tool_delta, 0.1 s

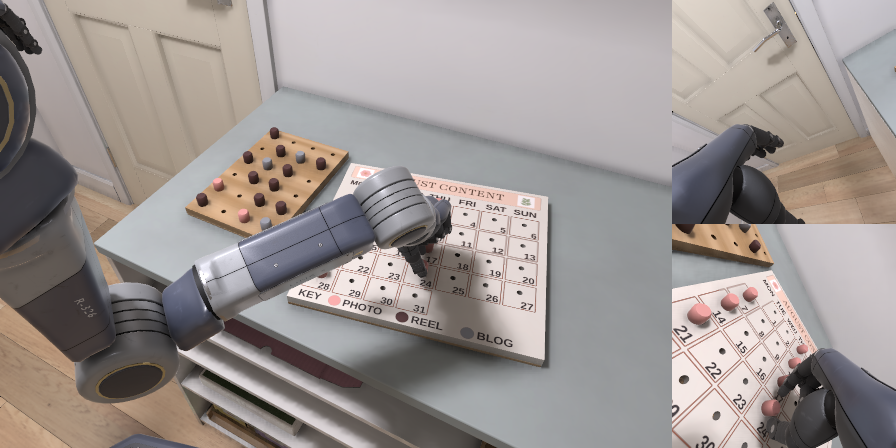R 109 544 473, 29 96 -4, 14 0 99, 16, tips 15 24 124, 16 67 126, 6 45 64, -10 41 57, -22 41 51. L -540 347 735, 0 100 0, -23 0 -97, 96, tips 15 12 123, 21 -106 124, 4 -106 125, -13 -107 122, -28 -104 102. Base. Camera 1353, -2 70 71, 100 3 0

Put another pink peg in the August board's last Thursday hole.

R517506477500500501506t500496500i499506500m500500506r500499506l501499503 L500500500500500500500
